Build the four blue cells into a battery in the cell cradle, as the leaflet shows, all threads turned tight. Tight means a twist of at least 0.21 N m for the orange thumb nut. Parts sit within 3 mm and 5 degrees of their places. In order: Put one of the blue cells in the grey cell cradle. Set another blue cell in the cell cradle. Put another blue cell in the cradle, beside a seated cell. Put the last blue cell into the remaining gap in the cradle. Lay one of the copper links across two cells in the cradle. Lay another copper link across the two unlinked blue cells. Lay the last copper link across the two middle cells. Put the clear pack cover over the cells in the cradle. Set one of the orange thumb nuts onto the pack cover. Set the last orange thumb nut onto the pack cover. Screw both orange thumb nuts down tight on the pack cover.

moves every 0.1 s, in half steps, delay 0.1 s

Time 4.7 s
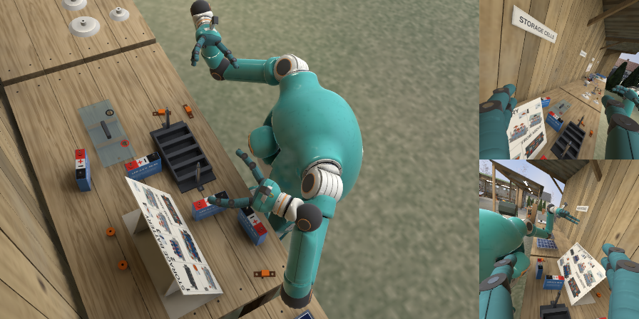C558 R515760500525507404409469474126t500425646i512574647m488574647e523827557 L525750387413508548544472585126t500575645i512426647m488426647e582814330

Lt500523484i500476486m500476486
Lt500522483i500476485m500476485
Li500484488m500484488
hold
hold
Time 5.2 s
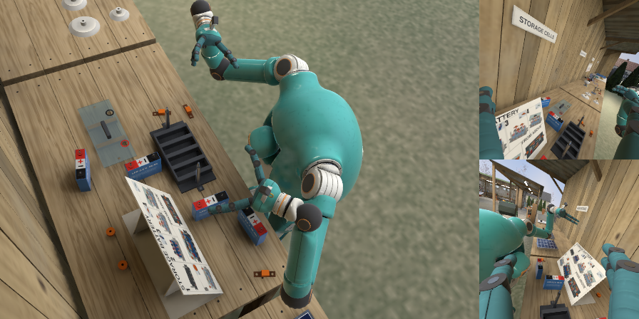C558 R515760500525507404409469474126t500425646i512574647m488574647e523827557 L525750387413508548544472585126t500600628i512400631m488400631e582814330

hold
hold
Rt500494497i500506497m500506497
Rt500485491i500516492m500516492
Rt500478484i500524486m500524486
Rt500478482i500523484m500523484
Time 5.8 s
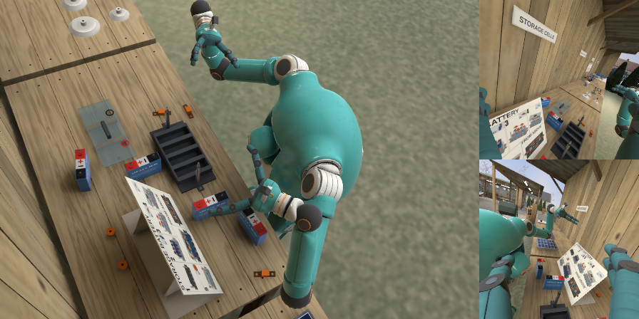C558 R515760501525507404409469474126t500420643i512579644m488579644e523827557 L525750387413508548544472585126t500602626i512398629m488398629e582814330

Rt500485487
Ri500508493m500508493
hold
hold
B500499501
B502496506
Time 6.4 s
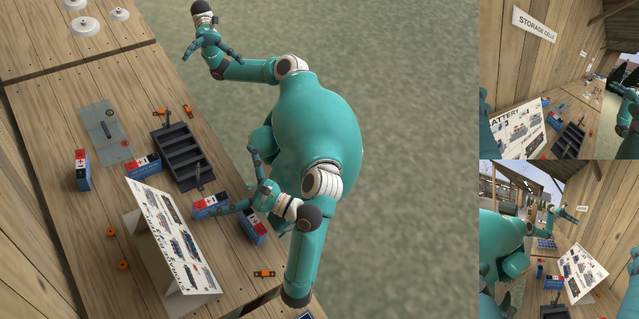C558 R515760501525507404409469474126t500398625i512602629m488602629e523827557 L525750387413508548544472585126t500602626i512398629m488398629e582814330

B506490515
B510483526
B513477536
B516472543
B519469548
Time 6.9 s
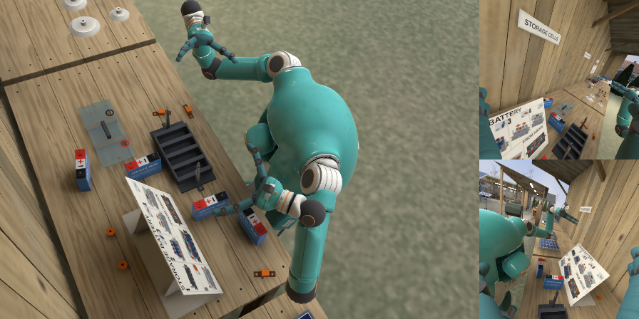C558 R508760500532508406411469467126t500398625i512602629m488602629e512827558 L526750388409508542538472588126t500602626i512398629m488398629e587814336

B520467551
B520467552
B520467552
B518469548
B516473542
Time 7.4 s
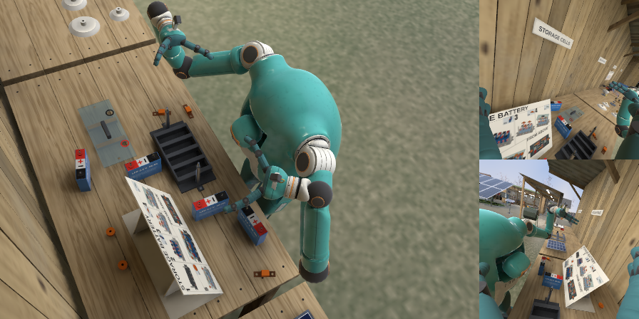C558 R489760498549507413419469451126t500398625i512602629m488602629e483827555 L529750391403508524521472594126t500602626i512398629m488398629e598814351

B513478534
B509484525
B505491515
hold
hold
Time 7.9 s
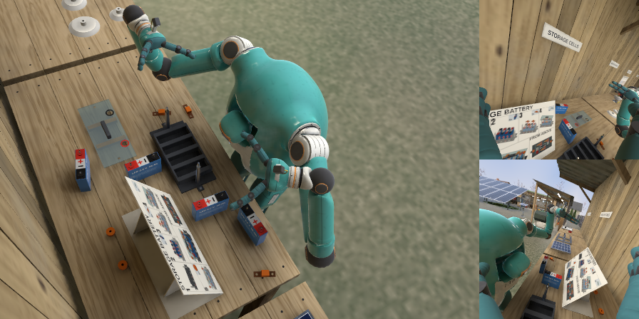C558 R478760495559507420425469442126t500398625i512602629m488602629e465827551 L529750393401508513510472595126t500602626i512398629m488398629e604814362

hold
hold
hold
R494504499504500500500t500505505i500494504m500494504 L502506501500500496500t500495505i500506504m500506504
R489510494510502499500 L506516501501500489500
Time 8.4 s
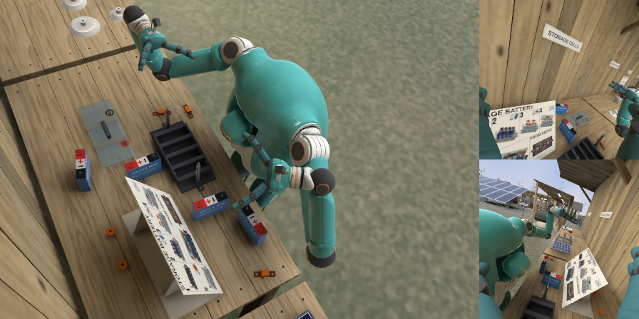C558 R479760495559507420425469442126t500398625i512602629m488602629e465827551 L530750393401508513510472595126t500602626i512398629m488398629e604814361

R482518488519504494500t500505504i500494503m500494503 L510530503503500481500t500495504i500506503m500506503
R471528482527506492500t500506505i500495503m500495503 L513544505506502472500t500494505i500506503m500506503
R461538476537510491500t500502501i500500501m500500501 L519562506509502459500t500497502i500500501m500500501
R452546471545516488500t500507505i500496503m500496503 L526578507509500450500t500492505i500503502m500503502
R445550468550520488500t500502502i500497502m500497502e489452549 L529588509508500443500t500499501i500501500m500501500
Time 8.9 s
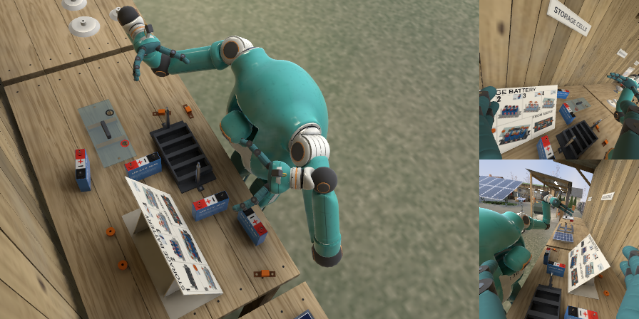C558 R472767491556521420421485441126t500405632i512595634m488595634e464823554 L533760394405528514504466594126t500594633i512406634m488406634e609811361

R441554466550524488500t500506504i500495502m500495502e487446548 L528594511510500437500t500494504i500506503m500506503
R440556467550528488500t500515508i500489506m500489506 L528596511510498435500t500488506i500510505m500510505
R441556466548530487500t500499499i500500499m500500499 L526600510510496435500t500501499i500501500m500501500
R442554464546534491500t500495497 L529600509508496436500i500498499m500498499
R442556464545538493500 L529600509506496435500e543436505
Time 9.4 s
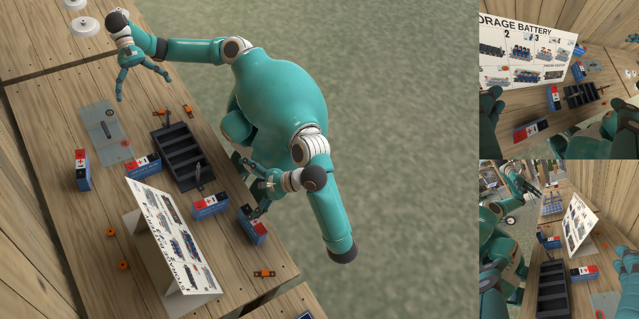C558 R457782482543551426410519460126t500416639i512586638m488586638e460810562 L541786397434573518482461590126t500585638i512413638m488413638e618802362

R441556466542540494500 L528600511505494437500e542422507
R445552468538540493500 L526598512504492438500e519418503
R454544472530534496500 L520580509503494449500e496438498
R464534478522528498500 L513560505502496462500
R472526480518524501500 L511550504501496469500
